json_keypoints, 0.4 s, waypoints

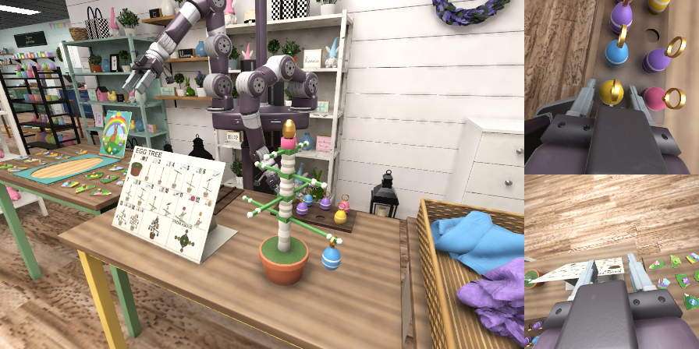R 354 -418 1226, 68 -31 -67, -41 -91 0, 56. L 303 136 790, 25 59 -76, 92 -40 0, 57. Base. Camera 1261 77 1269, -93 -6 -36, -6 100 -1
{"right": {"points": [272.6, -381.1, 1305.6, 369.8, -383.3, 1225.6, 338.5, -453.0, 1225.9]}, "left": {"points": [272.2, 65.1, 882.3, 338.1, 120.9, 790.4, 267.1, 151.4, 790.6]}, "base": [0.0, 0.0, 0.000]}

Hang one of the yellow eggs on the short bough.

{"right": {"points": [273.6, -379.6, 1304.1, 370.7, -380.8, 1224.0, 340.0, -450.8, 1224.3]}, "left": {"points": [272.2, 65.1, 884.5, 325.6, 126.3, 792.7, 279.4, 146.2, 792.9]}}
